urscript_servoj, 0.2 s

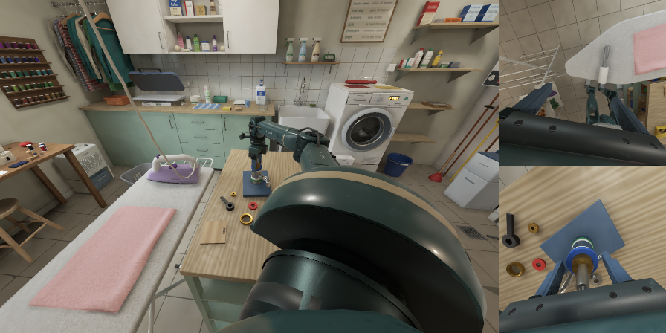R joints 62 73 -61 47 -98 86 -39, 408 -678 121, 1 -1 -100, 20 -98 1, 70. L joints -24 137 37 88 132 -94 25, 436 322 427, 0 0 -100, 0 -100 0, 110. Torso joints 477. Base. Head -58 33. Camera 76 -76 564, 44 -71 -55, -85 -53 0
servoj([1.0893, 1.2692, -1.0621, 0.8165, -1.7047, 1.5015, -0.6866]) # right
rq_move(94) # right
servoj([-0.4140, 2.3866, 0.6453, 1.5409, 2.3001, -1.6468, 0.4326]) # left
rq_move(0) # left
set_torso([0.477])
set_base([0.000, 0.000, 0.0000])
set_head([-1.0168, 0.5799])

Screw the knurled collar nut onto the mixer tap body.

servoj([1.1215, 1.2723, -1.0577, 0.8172, -1.7171, 1.5412, -0.7062]) # right
servoj([-0.4137, 2.3856, 0.6450, 1.5414, 2.2997, -1.6467, 0.4324]) # left
